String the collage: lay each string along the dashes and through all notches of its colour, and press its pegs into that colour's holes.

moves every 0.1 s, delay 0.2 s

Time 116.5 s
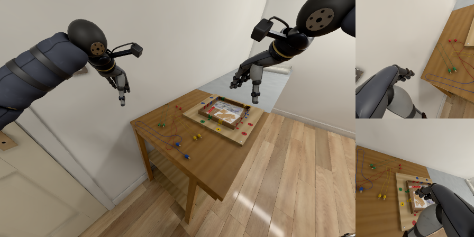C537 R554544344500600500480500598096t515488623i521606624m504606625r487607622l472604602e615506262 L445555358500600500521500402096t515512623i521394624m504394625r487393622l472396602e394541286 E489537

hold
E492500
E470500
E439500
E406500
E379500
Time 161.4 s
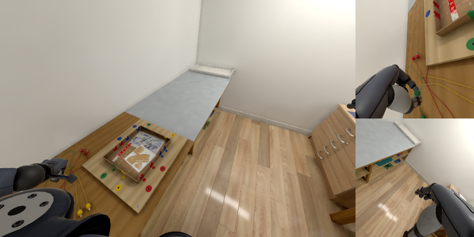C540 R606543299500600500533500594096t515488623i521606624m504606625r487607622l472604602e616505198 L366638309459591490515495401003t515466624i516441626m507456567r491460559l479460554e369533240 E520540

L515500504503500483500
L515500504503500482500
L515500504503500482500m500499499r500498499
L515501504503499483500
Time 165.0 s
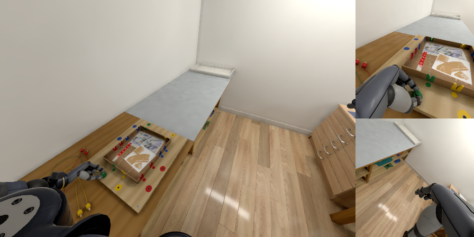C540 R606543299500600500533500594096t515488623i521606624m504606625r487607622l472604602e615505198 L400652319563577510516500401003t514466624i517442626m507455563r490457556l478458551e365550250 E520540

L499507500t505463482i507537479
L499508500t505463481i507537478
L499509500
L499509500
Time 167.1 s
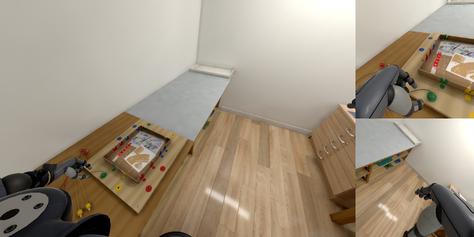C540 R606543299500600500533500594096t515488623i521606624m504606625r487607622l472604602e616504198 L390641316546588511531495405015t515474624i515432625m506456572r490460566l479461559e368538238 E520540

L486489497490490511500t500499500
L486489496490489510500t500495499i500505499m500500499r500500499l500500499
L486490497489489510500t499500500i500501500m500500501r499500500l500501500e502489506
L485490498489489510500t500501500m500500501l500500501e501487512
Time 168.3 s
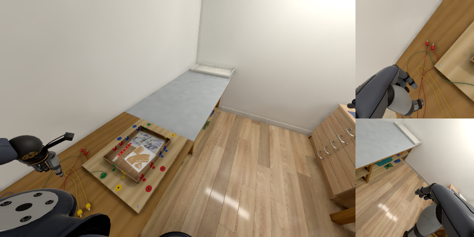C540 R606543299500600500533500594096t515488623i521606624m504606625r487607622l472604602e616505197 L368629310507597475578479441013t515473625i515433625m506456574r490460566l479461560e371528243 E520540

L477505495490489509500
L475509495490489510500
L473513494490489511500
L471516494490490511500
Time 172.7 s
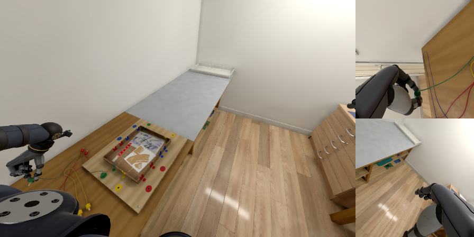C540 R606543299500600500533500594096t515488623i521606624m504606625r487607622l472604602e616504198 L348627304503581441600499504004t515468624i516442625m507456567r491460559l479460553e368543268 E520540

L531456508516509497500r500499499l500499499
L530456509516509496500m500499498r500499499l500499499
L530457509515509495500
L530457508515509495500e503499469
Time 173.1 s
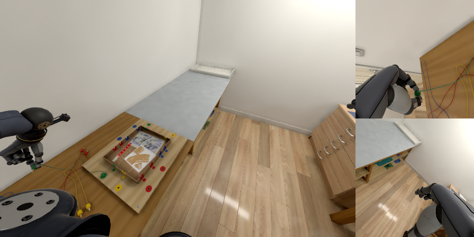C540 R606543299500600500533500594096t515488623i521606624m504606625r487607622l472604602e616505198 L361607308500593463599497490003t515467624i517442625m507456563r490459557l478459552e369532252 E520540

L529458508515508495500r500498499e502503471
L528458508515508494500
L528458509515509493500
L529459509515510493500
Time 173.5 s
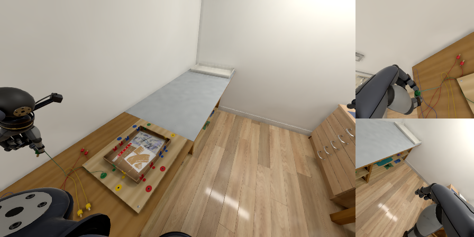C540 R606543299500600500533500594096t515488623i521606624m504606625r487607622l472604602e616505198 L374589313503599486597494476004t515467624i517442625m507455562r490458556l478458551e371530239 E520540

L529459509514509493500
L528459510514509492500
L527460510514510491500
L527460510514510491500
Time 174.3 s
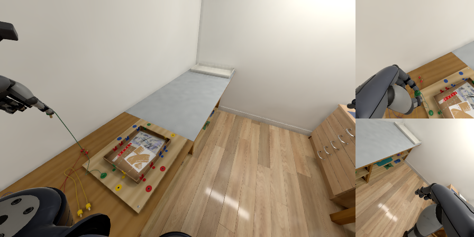C540 R606543299500600500533500594096t515488623i521606624m504606625r487607622l472604602e616505198 L400552323527593525584490446004t515467624i517442625m507455562r490457556l478458551e370537233 E520540

L529463512512510489500
L531468514511511489500
L535480518509513490500
L539494522508514491500t503484494
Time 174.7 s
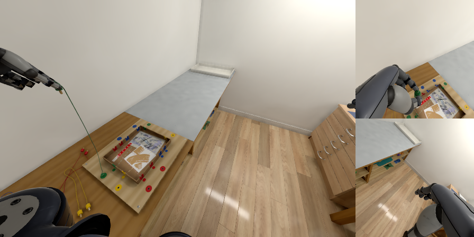C540 R606543299500600500533500594096t515488623i521606624m504606625r487607622l472604602e616505197 L414535328545582536572489432004t515467624i517442625m507455562r490457556l478458551e367539242 E520540

L541507525506514492500
L542516526504514494500
L542520525503515495500
L541521525502515495500
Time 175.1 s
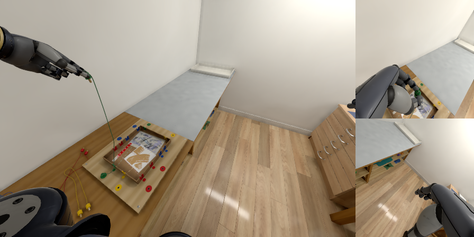C540 R606543299500600500533500594096t515488623i521606624m504606625r487607622l472604602e616505197 L432533338562572532555489417004t516467624i517442625m507455562r490457556l478458551e366543256 E520540

L540521525502514495500
L537520525502513495500
L526518522501510496500
L513515518499507498500
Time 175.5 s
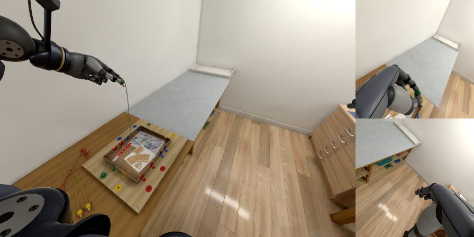C540 R606543299500600500533500594096t515488623i521606624m504606625r487607622l472604602e616505197 L450542349573566519534488407004t516467623i517442625m507455562r490457556l478458551e368548271 E520540

L507508513497504500500
L505505510495502501500t502490497i501511496
L498511516t501495499i500507498
L489520524
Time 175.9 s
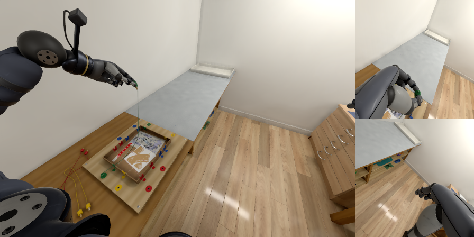C540 R606543299500600500533500594096t515488623i521606624m504606625r487607622l472604602e616505198 L457547356576564509525485404004t516467623i517442625m507455562r490457556l478458551e371553282 E520540

L482527530500499500500t499493499i501508498
L479531534t500492498
L478533536500499501500t500490497i502511496
L479534537t501488497i502513496
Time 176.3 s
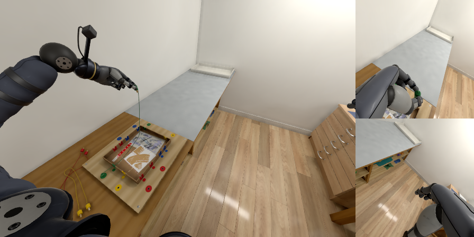C540 R606543299500600500533500594096t515488623i521606624m504606625r487607622l472604602e616505198 L451557367576565508525483405005t515468624i516442625m507455562r490457556l478458551e372555284 E520540

L481534538500498501500t501486496i503515495
L482534538t501484495i503516494
L486533538500497501500t502482494i503518493
L490533539500495501500t502481493i503519492
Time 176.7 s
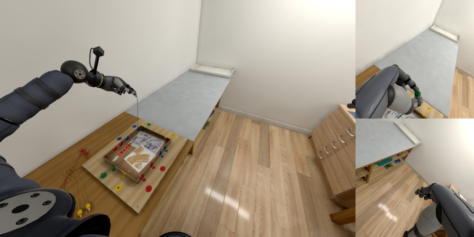C540 R606543299500600500533500594096t515488623i521606624m504606625r487607622l472604602e616505197 L442572383575566509526483405004t515468624i517442626m507455562r490457556l478458551e373558287 E520540

L494533541501494500500t502481494
L496534542501494500500e520519525
L497534541501493500500
L497532541501493500500
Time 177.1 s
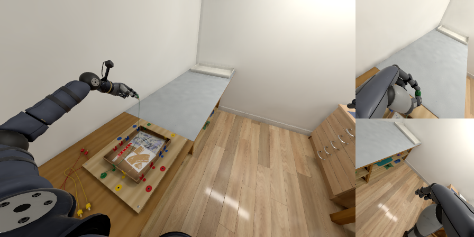C540 R606543299500600500533500594096t515488623i521606624m504606625r487607622l472604602e616505197 L438587401574566513532483407003t513467624i521443626m507455562r490457556l478458551e380568297 E520540

L497535538501494500500
L498539534501495500500
L500546523502496500500
L504549511
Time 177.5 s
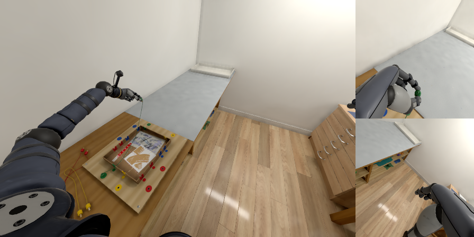C540 R606543299500600500533500594096t515488623i521606624m504606625r487607622l472604602e616505197 L436603419572566520540483410002t512466624i521443626m507455562r490457556l478458551e390576308 E520540

L515544499502501499500
L527536491502503499500
L537527486502504499500t504485495i497516493
L543519483502505499500t504491497i497511496e502509497
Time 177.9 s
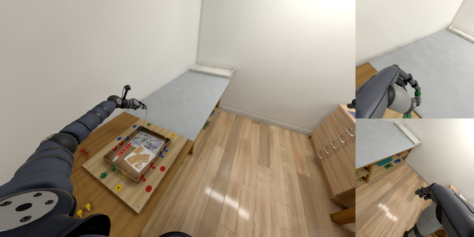C540 R606543299500600500533500594096t515488623i521606624m504606625r487607622l472604602e616505197 L440623422573565522540485410002t512466624i521443626m507455562r490457556l478458551e398585311 E520540

L545516482501506500500t504492498i498509497
L544516484501506500500
L540521492501505501500i501510497
L532524503501504503500
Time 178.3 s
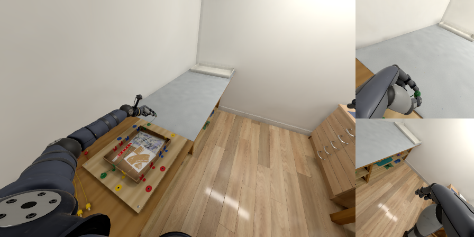C540 R606543299500600500533500594096t515488623i521606624m504606625r487607622l472604602e616505198 L459632415575564517533487406004t514468624i516442626m507455562r490457556l478458551e399590309 E520540

L509525513501502505500
L483522518502500506500
L463515511502500505500t502490497i502511496
L452507501502502505500t502488497i502513496
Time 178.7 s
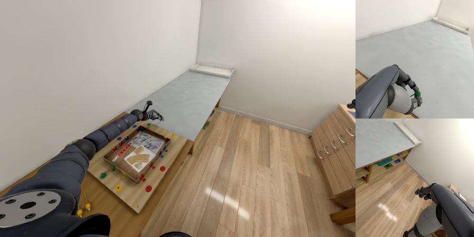C540 R606543299500600500533500594096t515488623i521606624m504606625r487607622l472604602e615505197 L467642417572568515529490405005t514468624i516442626m507455562r490457556l478458551e408596313 E520540

L449504496502503506500t502490497i502511496
L455504493502503507500i501510497
L464504493502504508500t501490498
L472503493502504508500
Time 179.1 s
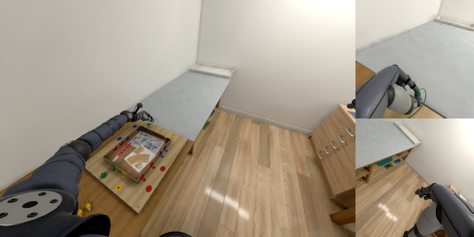C540 R606543299500600500533500594096t515488623i521606624m504606625r487607622l472604602e616505198 L447646418567573515526496404005t514468624i516443626m507455562r490457556l478458551e405595311 E520540

L484502495501503505500
hold
L500500500
hold
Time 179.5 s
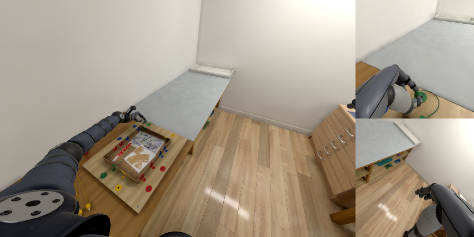C540 R606543299500600500533500594096t515488623i521606624m504606625r487607622l472604602e616505197 L437648415560579513522500402005t514468625i516442626m507455562r490457556l478458551e400594308 E520540

Lm500500501
L503500502t502488496i502513495
L507502504499500500500t502487496
L509503505
L509504505499500500500
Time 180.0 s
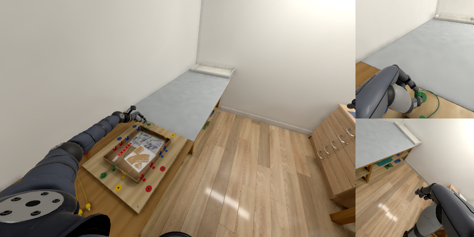C540 R606543299500600500533500594096t515488623i521606624m504606625r487607622l472604602e616505197 L437648416560579513522500402004t514468625i516442626m507455563r490457556l478458551e400594308 E520540

L505503503
L502503501
L499504500
L499505500
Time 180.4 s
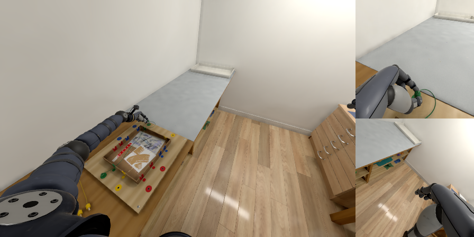C540 R606543299500600500533500594096t515488623i521606624m504606625r487607622l472604602e615505197 L441649417560579512522498402004t514468625i516442626m507455563r490457556l478458551e404595310 E520540

L500505500
L501505500
L500506499i502513496
L500507499t502483495i503516494
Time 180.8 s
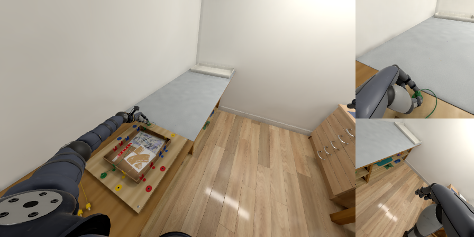C540 R606543299500600500533500594096t515488623i521606624m504606625r487607622l472604602e616505197 L441651418560579512522498402004t515468625i516443626m507455563r490457556l478458551e405596311 E520540

L500506500t501481494i503518493
L500506500499500501500t502478492i504521491
Lt502476491i504523490
Lt502474489i505526488
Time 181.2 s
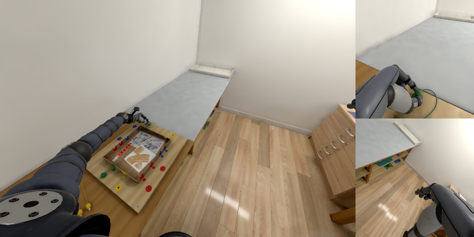C540 R606543299500600500533500594096t515488623i521606624m504606625r487607622l472604602e616505198 L441652418561579513522499402004t516468625i516443626m507455563r490457556l478458551e406597311 E520540

Lt502472489i505527487
L500505500t504464483i507535480
L500508499t504463482i507536479
L500512499
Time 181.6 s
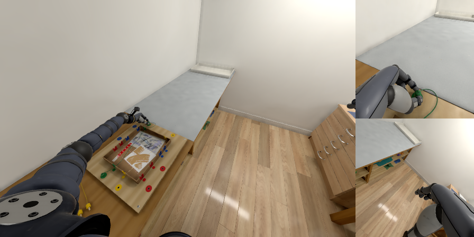C540 R606543299500600500533500594096t515488623i521606624m504606625r487607622l472604602e616505198 L441653418560579512522498402003t516467624i517443626m507455563r490457556l478458551e406597311 E520540

L500515498
L501518497
L501522497
L501522497
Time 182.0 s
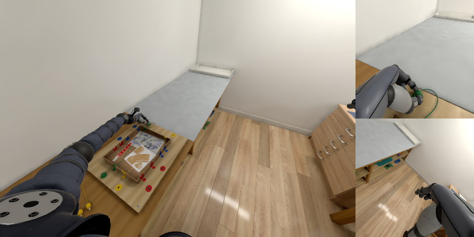C540 R606543299500600500533500594096t515488623i521606624m504606625r487607622l472604602e615505198 L440653418561578513522499403003t518466624i516443626m507455563r490457556l478458551e407597312 E520540

hold
hold
hold
hold
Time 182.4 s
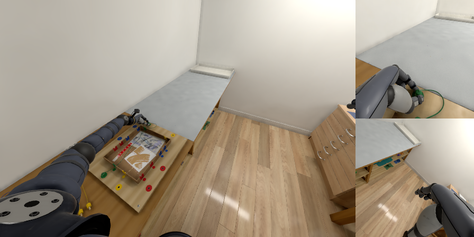C540 R606543299500600500533500594096t515488623i521606624m504606625r487607622l472604602e615505199 L440655419561578514522500403003t519467624i516443625m507455563r490457556l478458551e408599312 E520540

L501508498499500500500t500471488i505528486e496498499
L500501498500500500500t500490497i502510497
L500500499t500501500i500500499
L500498499t500502500i499498500
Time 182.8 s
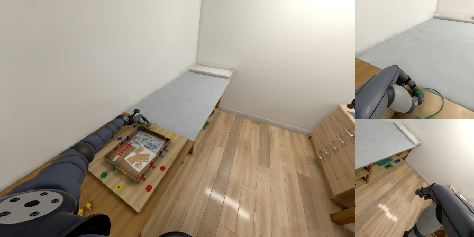C540 R606543299500600500533500594096t515488623i521606624m504606625r487607622l472604602e615505198 L440655418561578514523500403003t519466624i516443626m507455563r490457556l478458551e407598312 E520540

L496489497t500503500i499497500
L491479495500501501500t500504500i500497500
L487476484499504505500t498506500i499492499m500501505r500502504l501502502
L485478472499508509500t497504500i499493500m500500505r500501503l501503503
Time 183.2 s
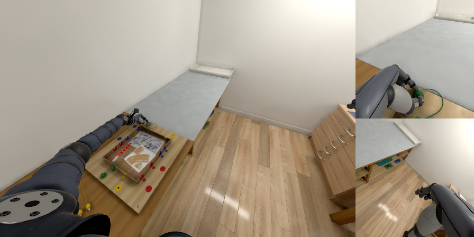C540 R606543299500600500533500594096t515488623i521606624m504606625r487607622l472604602e616505197 L439653417561578514522500403007t519469624i516439626m507455563r490457556l478458551e404596309 E520540

L486483465499511511500m500500505r500502506l500502505
L489487462499512512500t498500500i500499500r500500504
L490489461500512513500m499500502r500500504l500500502
L490489461501513513500m499500502r500500502l501500502
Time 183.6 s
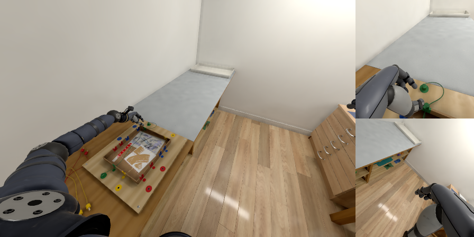C540 R606543299500600500533500594096t515488623i521606624m504606625r487607622l472604602e616505197 L433644406552585508512501401016t516475624i515432626m507455568r490459560l479461554e391588302 E520540

L490490461501513513500m500500502r500500502
L490490461502513513500m500500502r500500502l500500502
L490490461503513513500m500500502
L490490461503513513500t500498500i500501500m500501503r500501501l500500502
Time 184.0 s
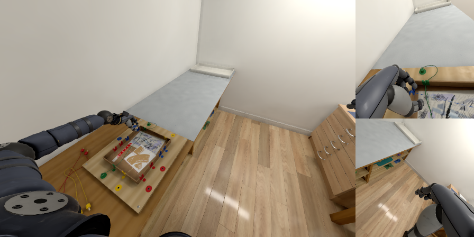C540 R606543299500600500533500594096t515488623i521606624m504606625r487607622l472604602e616505197 L428640388534594500493503400016t516474624i515432625m506455571r490459564l479461558e379576293 E520540

L490490461503512512500t500499500m500500502r500501501
L490490460504512512500m500500501
L489491460505513512500m500500501
L490491461505513512500e496461478
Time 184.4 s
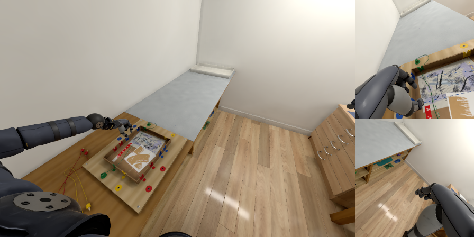C540 R606543299500600500533500594096t515488623i521606624m504606625r487607622l472604602e616505197 L423635371515599501474505404014t516473624i515432625m506456574r490460566l479461560e372559283 E520540

L490492462505513511500
L490493463505514509500
L491494464505514508500
L491495465506515508500
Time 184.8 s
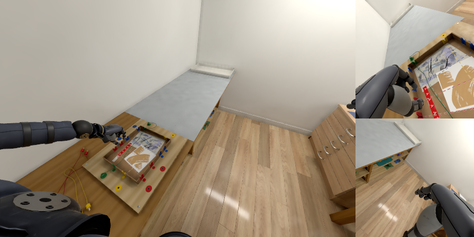C540 R606543299500600500533500594096t515488623i521606624m504606625r487607622l472604602e616505198 L417631354498600508455506411014t516473624i515433625m506456574r490460566l479461560e370541274 E520540

L491497467505516507500
L491498469504516506500
L491499470504516505500
L491499472505516505500
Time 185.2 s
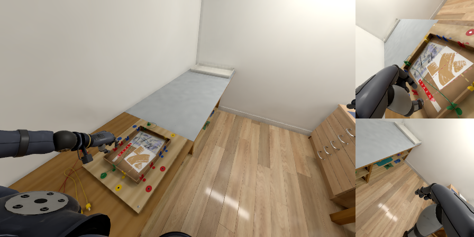C540 R606543299500600500533500594096t515488623i521606624m504606625r487607622l472604602e616505198 L413629339489598518435507424014t516473624i515433625m506456574r490460566l479461560e370530263 E520540

L491500473505517504500
L492501474504517504500
L492502476503517503500
L492502478503518503500
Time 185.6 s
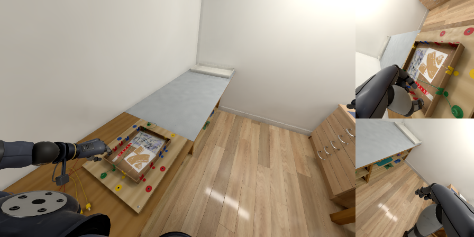C540 R606543299500600500533500594096t515488623i521606624m504606625r487607622l472604602e616505198 L409628327487595529418506444014t516473624i515433625m506456574r490460566l479461560e372523255 E520540

L492502479503518503500
L492503479502517502500
L492503479502517501500
L492503480502518501500
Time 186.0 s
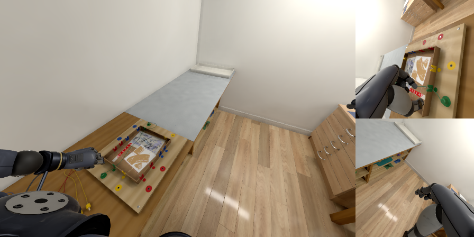C540 R606543299500600500533500594096t515488623i521606624m504606625r487607622l472604602e616505197 L406629317491592537405504468014t516473624i515433625m506456574r490460566l479461560e375518253 E520540

L493503481502518502500
L493504482502518502500
L493504482502517501500
L493503482502517500500
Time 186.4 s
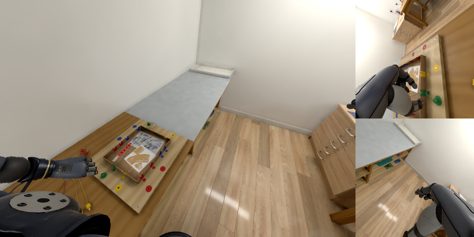C540 R606543299500600500533500594096t515488623i521606624m504606625r487607622l472604602e616505197 L403630308500591542400502495014t516473624i515433625m506456574r490460566l479461560e376516253 E520540

L493503481503518500500
L492504481503518501500
L492504482503518501500
L492504482502518500500
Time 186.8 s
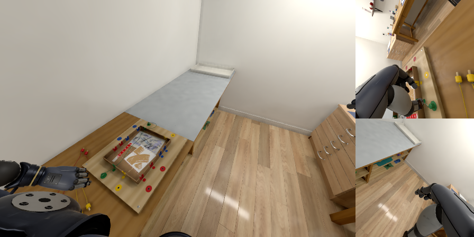C540 R606543299500600500533500594096t515488623i521606624m504606625r487607622l472604602e616505197 L400631300511589544402501522014t516473624i515433625m506456574r490460566l479461560e376516254 E520540

L493503482502518500500
L493503482502517500500
L492504483503517499500
L493504483503518499500
